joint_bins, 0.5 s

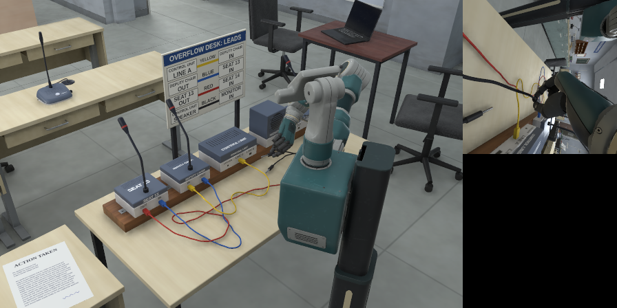R joints 9 112 -58 86 -7 78 -11, 309 -485 137, 58 33 -74, -51 86 -2, 0, tips 15 36 124, 21 58 126, 7 45 63, -10 42 56, -22 42 51. Torso joints 649. Base. Camera -131 993 1128, 32 -77 -55, -92 -39 0

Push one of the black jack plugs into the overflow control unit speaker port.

145 149 106 188 176 47 144 1 130 128 128 128 126 127 128 128 128 128 128 128 128 128 128 128 128 128 128
